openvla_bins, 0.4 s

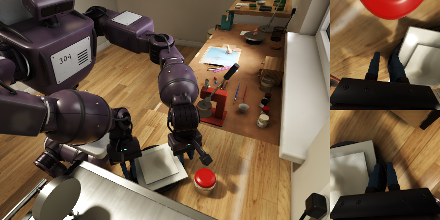R -109 196 615, 21 96 17, -94 24 -24, 13. L 66 151 663, 7 75 66, -93 28 -22, 24. Camera 585, -5 -75 -66

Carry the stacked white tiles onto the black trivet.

126 130 129 128 128 128 42 130 129 131 128 128 128 73
